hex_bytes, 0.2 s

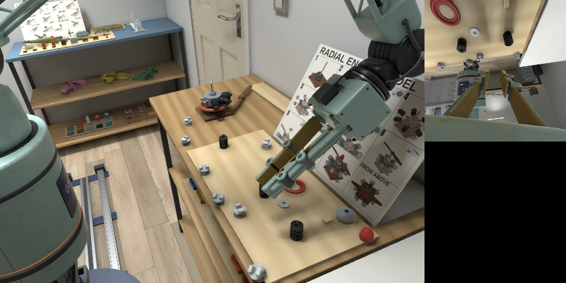R 83 423 508, -73 62 -27, 17 -21 -96, 33. Camera 1353, -5 53 84, 100 9 0

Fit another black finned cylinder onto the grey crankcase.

8F28C7799A13691883CFB
